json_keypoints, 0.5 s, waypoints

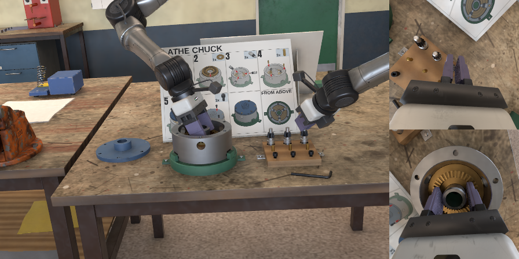R 428 -122 87, -7 41 -91, 99 16 0, 50. L 248 96 75, -36 -62 -70, -86 50 0, 9. Base. Camera 1381 438 499, -80 -49 -34, -50 86 -7
{"right": {"points": [435.9, -172.0, 196.3, 393.3, -127.8, 87.5, 462.1, -116.7, 87.4]}, "left": {"points": [292.1, 170.6, 159.0, 235.9, 103.6, 75.5, 260.8, 89.0, 75.4]}, "base": [0.0, 0.0, 0.000]}

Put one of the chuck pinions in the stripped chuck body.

{"right": {"points": [436.4, -172.9, 186.0, 381.7, -130.9, 77.1, 475.0, -115.8, 77.0]}, "left": {"points": [292.5, 170.4, 159.3, 240.2, 101.1, 75.8, 257.6, 91.0, 75.8]}}
